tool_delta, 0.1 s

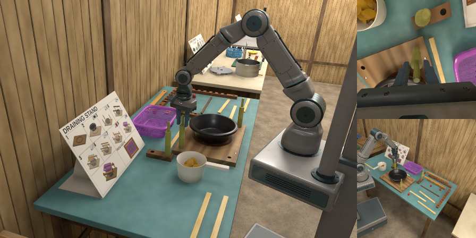R 43 615 1252, 0 100 0, -84 0 54, 30. Base. Camera 771, 2 43 90, 100 -4 0

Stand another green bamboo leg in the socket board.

R501500472500500500503
